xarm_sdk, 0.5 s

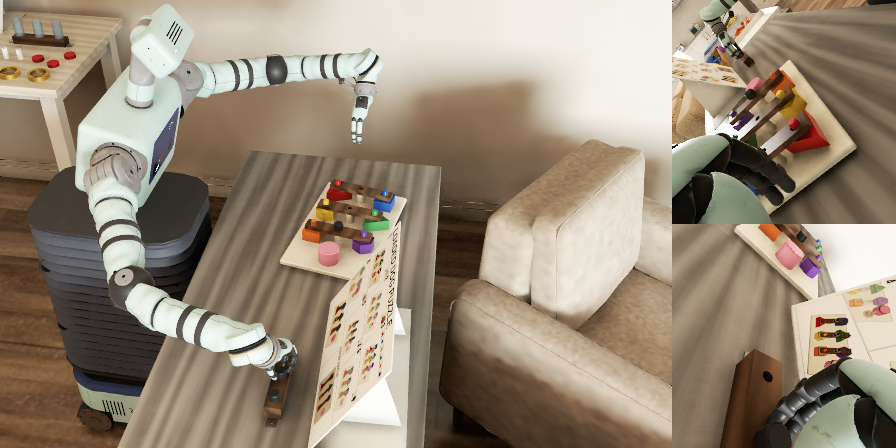R 543 -516 48, 0 0 -100, 46 89 0, 19, tips 13 24 105, 18 55 105, 3 55 105. L 593 319 126, 0 0 -100, -1 100 0, 42, tips 12 -12 104, 18 -66 105, 3 -67 106. Base. Camera 814 -1521 1260, -12 78 -62, 99 16 1
right.set_servo_cartesian([543.4, -516.5, 48.2, 179.8, 0.0, 152.4])
right.set_gripper_position(196)
right.move_thumb(12.8, 23.7, 104.7)
right.move_index(17.6, 55.0, 105.5)
right.move_middle(3.3, 54.7, 105.3)
left.set_servo_cartesian([593.3, 319.1, 125.9, -179.9, 0.1, -179.4])
left.set_gripper_position(447)
left.move_thumb(12.3, -11.5, 104.5)
left.move_index(18.0, -66.3, 105.4)
left.move_middle(3.3, -66.6, 105.8)
base.move(0.0, 0.0, 0.0)

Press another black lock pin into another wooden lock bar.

right.set_servo_cartesian([543.5, -514.8, 81.4, 179.8, 0.0, 152.4])
right.set_gripper_position(28)
right.move_thumb(13.7, 36.4, 101.1)
right.move_index(17.7, 45.9, 102.4)
right.move_middle(3.3, 50.2, 103.3)
left.set_servo_cartesian([593.2, 319.1, 126.0, -179.9, 0.1, -179.4])
left.set_gripper_position(451)
left.move_thumb(12.4, -11.0, 104.5)
left.move_index(18.0, -66.5, 105.4)
left.move_middle(3.2, -66.5, 105.8)
base.move(0.0, 0.1, 0.0)
